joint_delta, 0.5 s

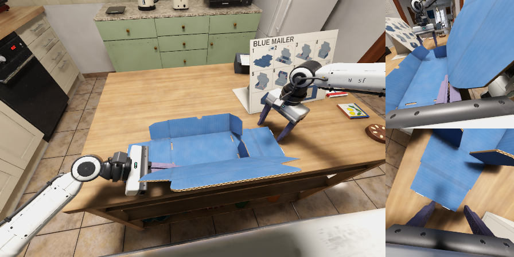R joints 100 59 -122 90 -85 66 -81, 476 -384 862, 0 -1 -100, 94 34 0, 90. L joints 13 39 -39 115 89 -54 121, 341 -13 893, 1 -90 -43, -100 0 -2, 2. Torso joints 396. Base. Head -9 52. Camera 144 -11 1358, 62 -9 -78, -15 -99 0

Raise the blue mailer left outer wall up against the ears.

R504492504511502505518499 L499497500493508498494498 B500500500 E500500
